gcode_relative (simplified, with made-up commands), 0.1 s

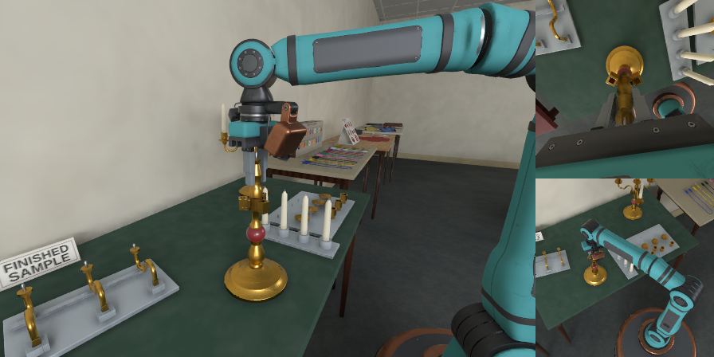R 463 391 262, -1 0 -100, 25 -97 0, 26. Base. Camera 35 679 411, 77 -58 -28, -60 -80 1

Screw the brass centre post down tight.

G91 G1 X0.0 Y0.0 Z0.0 A0.0 B0.0 C-7.7 S18.4
